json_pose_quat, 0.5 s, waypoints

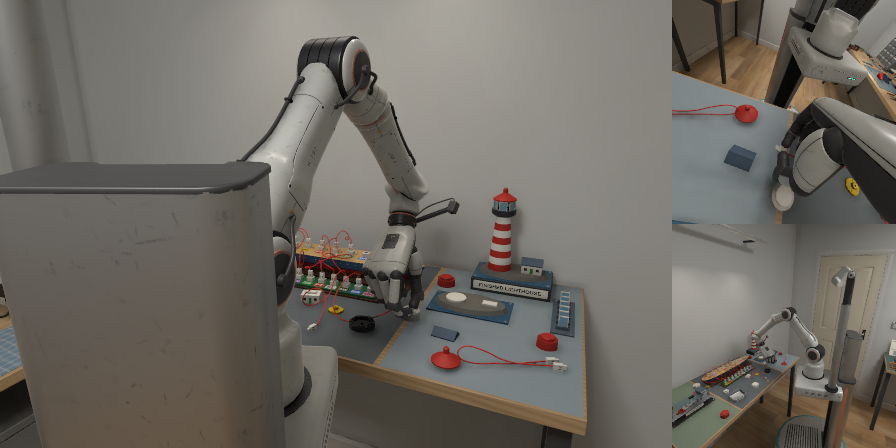R 450 -240 43, -6 -23 -97, -86 50 -7, 0, tips 24 51 154, 26 81 156, 9 62 94, -14 59 84, -31 58 76. Base. Camera -491 -192 534, 95 11 -29, 11 -99 -2
{"arm": {"position": [0.450, -0.240, 0.043], "rotation": [0.083, 0.491, -0.863, 0.085], "gripper": 0.000, "thumb": [0.024, 0.051, 0.154], "index": [0.026, 0.081, 0.156], "middle": [0.009, 0.062, 0.094], "ring": [-0.014, 0.059, 0.084], "little": [-0.031, 0.058, 0.076]}, "base": [0.000, 0.000, 0.000]}

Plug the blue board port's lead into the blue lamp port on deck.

{"arm": {"position": [0.562, -0.232, 0.067], "rotation": [0.055, 0.615, -0.771, 0.157], "thumb": [0.025, 0.055, 0.153], "index": [0.026, 0.078, 0.155], "ring": [-0.014, 0.060, 0.083], "little": [-0.030, 0.057, 0.076]}}
